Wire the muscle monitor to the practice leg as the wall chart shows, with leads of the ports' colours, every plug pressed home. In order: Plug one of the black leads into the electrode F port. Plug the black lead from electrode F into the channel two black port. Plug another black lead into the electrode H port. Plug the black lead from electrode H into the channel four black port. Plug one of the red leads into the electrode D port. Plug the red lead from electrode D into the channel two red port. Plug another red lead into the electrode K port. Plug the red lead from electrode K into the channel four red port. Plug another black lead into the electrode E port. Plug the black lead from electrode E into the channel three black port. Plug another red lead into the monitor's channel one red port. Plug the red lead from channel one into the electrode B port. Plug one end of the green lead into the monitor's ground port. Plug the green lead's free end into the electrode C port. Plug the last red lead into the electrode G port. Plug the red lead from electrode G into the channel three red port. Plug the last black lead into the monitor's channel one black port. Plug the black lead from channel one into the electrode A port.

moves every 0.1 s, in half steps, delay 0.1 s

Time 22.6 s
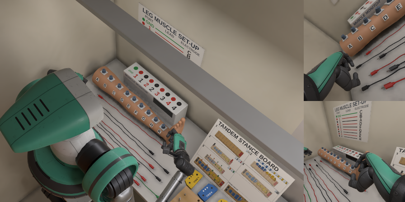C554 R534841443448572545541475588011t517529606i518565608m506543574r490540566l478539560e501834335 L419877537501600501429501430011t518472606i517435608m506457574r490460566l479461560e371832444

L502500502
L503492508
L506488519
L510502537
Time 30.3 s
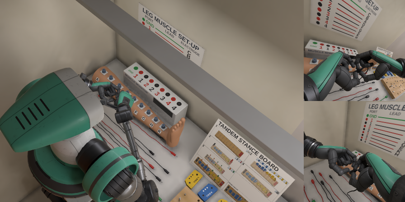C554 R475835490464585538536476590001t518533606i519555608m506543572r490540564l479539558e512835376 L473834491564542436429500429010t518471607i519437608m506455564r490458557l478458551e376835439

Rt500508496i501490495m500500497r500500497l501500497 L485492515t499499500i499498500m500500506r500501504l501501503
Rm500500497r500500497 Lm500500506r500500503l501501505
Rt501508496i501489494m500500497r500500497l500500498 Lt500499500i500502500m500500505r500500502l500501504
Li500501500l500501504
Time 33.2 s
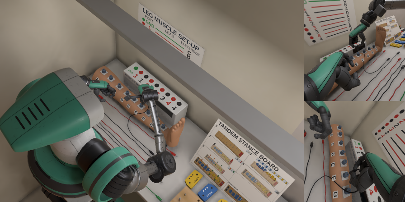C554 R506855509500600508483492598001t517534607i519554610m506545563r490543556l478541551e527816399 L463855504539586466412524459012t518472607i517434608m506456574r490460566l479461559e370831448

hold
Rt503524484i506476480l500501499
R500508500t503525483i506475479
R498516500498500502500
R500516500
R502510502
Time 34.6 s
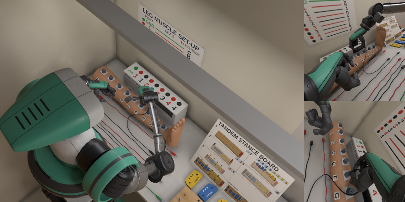C554 R506860509499600507483493598001t517534607i519555610m506545563r490543556l478542551e525817399 L463855504539586466412524459012t518472607i517434608m506456574r490460566l479461559e370831448

hold
R500514498
R500522498
R500530498
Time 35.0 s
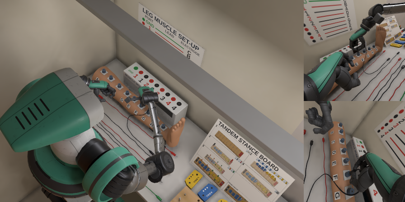C554 R507861509499600507483493598001t517534607i519555610m506545563r490543556l478542551e525817399 L463855504539586466412524459012t518472607i517434608m506456574r490460566l479461559e370831448

R500534498
R500532498
hold
R500518498
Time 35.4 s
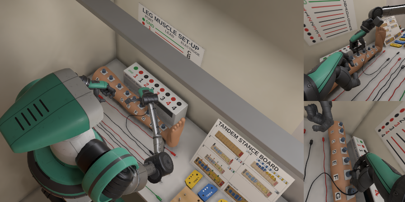C554 R507862509499600508483492598001t517534607i519555610m506545563r490543556l478542551e525817399 L463854503539586467412524459012t518472607i517434608m506456574r490460566l479461559e370831448

R500510498
hold
R500508498
hold
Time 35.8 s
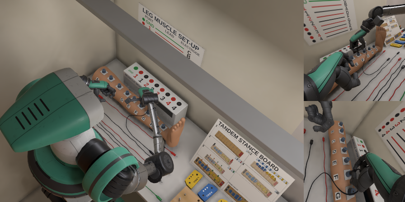C554 R507862509499600507483492598001t517534607i519555610m506545563r490543556l478542551e525817399 L463855504539586466412524459012t518472607i517434608m506456574r490460566l479461559e370831448

hold
Rt504523486i506477481m500500501r500499501l501499501
R500506498t503513493i503489490m500499505r500499502l500500503
Rt501500498i500505496m500499509r500499505l501498506
R500504498t501494501i499511498m500499506r500498506
R500492500t501492502i499511499r500499504l500499503
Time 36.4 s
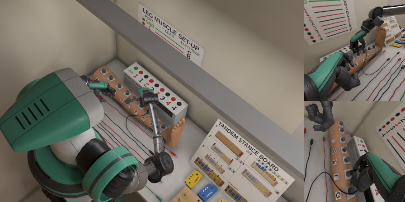C554 R507863509499600507483493598001t517534605i518558607m507543569r490542560l478541555e525817399 L463855504539586466412524459012t518472607i517434608m506456574r490460566l479461559e370831448

R498476498t501493501m500500503l500500502
R499454492500502500500t500498499i500502500m500500504r500500502
R498440480500506500500t500501499l500500502
R502446454500514500500i500499501r500500502
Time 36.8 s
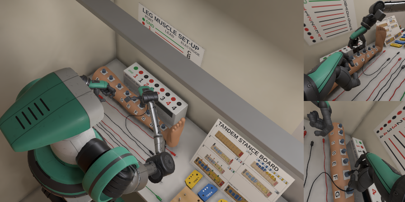C554 R506857508499600507484493598013t518527607i518567607m506543574r490541563l478540558e526817398 L463855504539586466412524459012t518472607i517434608m506456574r490460566l479461559e370831448

R509468429498524502500r500500502
R521496408498532502500i500499500l501499501e528522420
R528514398496536502500r500499501
R532530395496538502500
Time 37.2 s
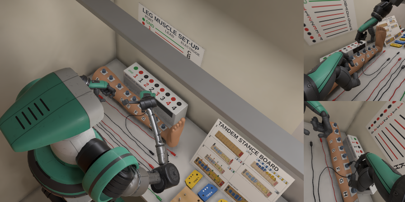C554 R509852493500600507502493600011t518528606i518566608m506543574r490541565l479539559e531819387 L463855504539586466412524459012t518472607i517434608m506456574r490460566l479461559e370831448

R534538399496538502500
R536548403496538502500
R535554407494538501500
R535562411494538501500
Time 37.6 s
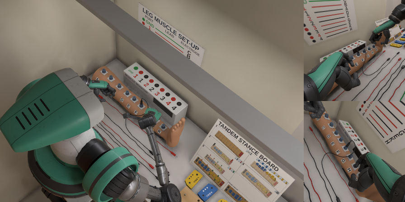C554 R516860473500600505528495596011t518528606i518566608m506543574r490540566l479539560e532824368 L463855504539586466412524459012t518472607i517434608m506456574r490460566l479461559e370832448

R534570417496538500500
R529580424496538500500
R524586434496536500500
R521590450496536500500e471512467
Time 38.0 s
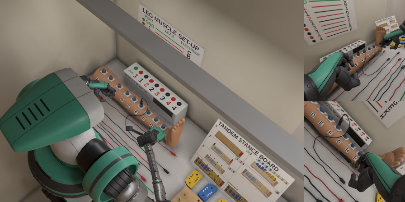C554 R522874457500600502552498585011t518528606i518566608m506543574r490540566l479539560e528826352 L463855504539586466412524459012t518472607i517434608m506456574r490460566l479461559e370831448

R516590463496534500500e470516483
R510570479498526500500
R505548486498516500500
R503522494500508500500
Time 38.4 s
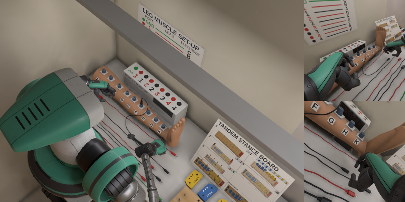C554 R525890450500600500569500572011t518528606i518566608m506543574r490540566l479539560e522829347 L463855504539586466412524459012t518472607i517434608m506456574r490460566l479461559e370831448

hold
hold
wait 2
R499504506
R499512512
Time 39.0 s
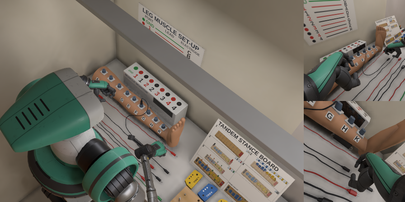C554 R525892449500600500570500571011t518528606i518566608m506543574r490540566l479539560e521830347 L463855504539586466412524459012t518472607i517434608m506456574r490460566l479461559e370831448

R496522516
R496528516
R497528512
R500522504t500502500i500497500
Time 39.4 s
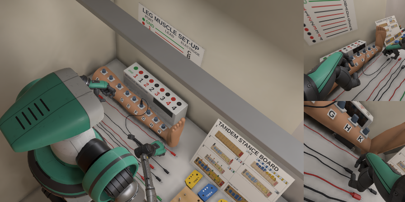C554 R525896452500600500570500571011t518528606i518566608m506543574r490540566l479539560e519832350 L463855504539586466412524459012t518472607i517434608m506456574r490460566l479461559e370831448

R500516500t500505500i500495500
R500510498
Ri501495500
Rt500502500i501495500
